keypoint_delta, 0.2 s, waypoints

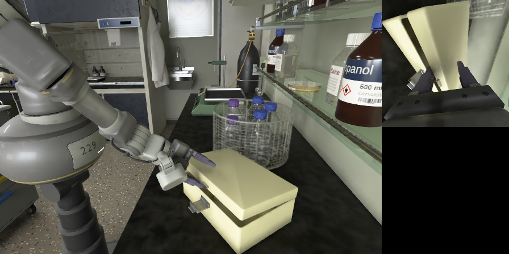R 26 356 523, 79 59 16, 53 -79 31, 58. Camera 489, -1 37 93, 100 4 0

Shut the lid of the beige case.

R492509495501497501497504498
